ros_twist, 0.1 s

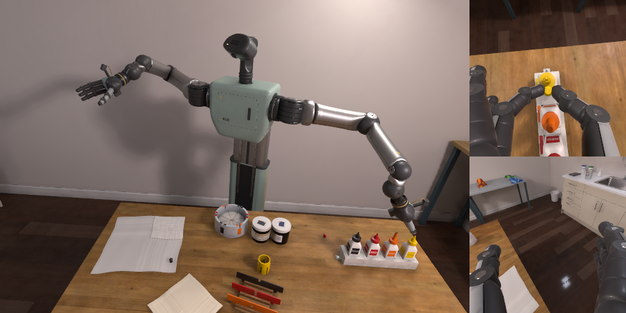R 436 -557 609, 92 -22 -34, -22 -97 3, 126, tips 0 -75 145, 23 74 147, 0 74 147, -23 74 147. L 158 831 204, -18 56 -81, 97 21 -7, 6, tips 0 13 144, 23 -85 143, 0 -11 146, -23 -78 145. Base. Camera 1278 462 1007, -81 -33 -49, -40 92 5

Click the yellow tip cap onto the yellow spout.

right_twist: {linear: {x: 0.000, y: 0.000, z: 0.000}, angular: {x: 0.00, y: 0.00, z: 0.00}}
right_gripper: {position: 0.126}
right_thumb: {thumb_x: 0.000, thumb_y: 0.000, thumb_z: 0.000}
right_index: {index_x: 0.000, index_y: 0.000, index_z: 0.000}
right_middle: {middle_x: 0.000, middle_y: 0.000, middle_z: 0.000}
right_ring: {ring_x: 0.000, ring_y: 0.000, ring_z: 0.000}
left_twist: {linear: {x: -0.006, y: 0.004, z: -0.005}, angular: {x: -0.01, y: 0.01, z: 0.07}}
left_gripper: {position: 0.000}
left_thumb: {thumb_x: 0.000, thumb_y: 0.000, thumb_z: 0.000}
left_index: {index_x: 0.000, index_y: 0.000, index_z: 0.000}
left_middle: {middle_x: 0.000, middle_y: 0.000, middle_z: 0.000}
left_ring: {ring_x: 0.000, ring_y: 0.000, ring_z: 0.000}
cmd_vel: {linear: {x: 0.000, y: 0.000}, angular: {z: 0.00}}
